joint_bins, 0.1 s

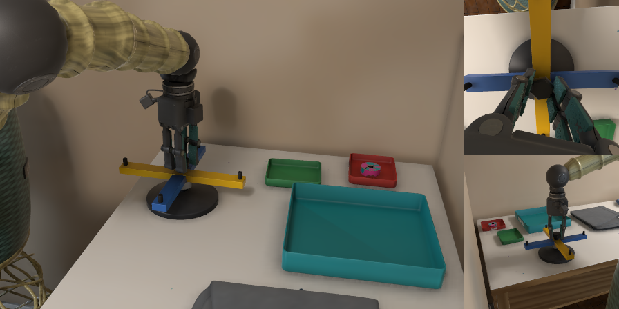R joints 144 43 51 127 122 71 109, 546 -145 104, 1 0 -100, 69 73 0, 32. Torso joints 429. Base. Camera 442 -1163 614, 18 88 -44, 98 -20 1

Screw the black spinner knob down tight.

133 125 122 128 132 124 166 50 127 128 128 128
